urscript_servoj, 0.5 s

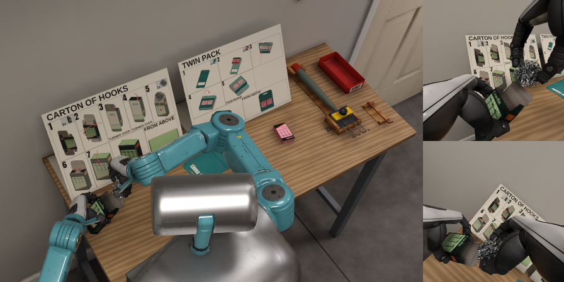R joints 79 25 -75 125 44 -107 96, 429 -55 213, 1 8 -100, 99 -15 0, 46, tips 15 16 124, 21 77 126, 4 76 125. L joints 30 27 -41 118 36 -63 59, 440 9 125, -9 -64 -77, -99 15 0, 59, tips 15 -9 124, 21 -83 125, 4 -83 125. Torso joints 361. Base. Camera -318 417 1567, 42 -45 -79, -65 -76 9
servoj([1.3801, 0.4335, -1.3134, 2.1807, 0.7645, -1.8710, 1.6809]) # right
rq_move(134) # right
set_thumb([0.015, 0.016, 0.124]) # right
set_index([0.021, 0.077, 0.126]) # right
set_middle([0.004, 0.076, 0.125]) # right
servoj([0.5174, 0.4677, -0.7202, 2.0629, 0.6214, -1.0950, 1.0358]) # left
rq_move(99) # left
set_thumb([0.015, -0.009, 0.124]) # left
set_index([0.021, -0.083, 0.125]) # left
set_middle([0.004, -0.083, 0.125]) # left
set_torso([0.361])
set_base([0.000, 0.000, 0.0000])

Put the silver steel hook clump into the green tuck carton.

servoj([1.3617, 0.3918, -1.4131, 2.1301, 0.6967, -1.8195, 1.7240]) # right
rq_move(173) # right
set_thumb([0.016, 0.033, 0.121]) # right
set_index([0.021, 0.064, 0.123]) # right
set_middle([0.004, 0.072, 0.124]) # right
servoj([0.5187, 0.4678, -0.7195, 2.0663, 0.6216, -1.0987, 1.0376]) # left
rq_move(138) # left
set_thumb([0.016, -0.028, 0.122]) # left
set_index([0.021, -0.072, 0.124]) # left
set_middle([0.004, -0.075, 0.123]) # left
set_torso([0.360])
